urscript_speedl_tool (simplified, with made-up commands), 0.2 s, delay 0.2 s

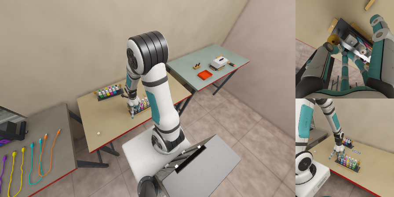R -114 760 445, 0 100 0, 97 0 23, 14, tips 0 -15 146, 89 -29 145, 8 12 146, -8 13 146, -100 -32 140. Base. Camera 861, 0 82 58, 100 0 0

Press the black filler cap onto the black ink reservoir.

speedl(in_tool([-0.004, 0.001, -0.020, 0.00, 0.00, 0.00]), a=5)
rq_move(179)
set_thumb([0.000, -0.055, -0.001])
set_index([0.031, -0.012, -0.024])
set_middle([0.025, 0.031, -0.001])
set_ring([-0.016, 0.021, 0.002])
set_little([-0.023, -0.007, -0.017])
set_base([0.000, 0.000, 0.00])
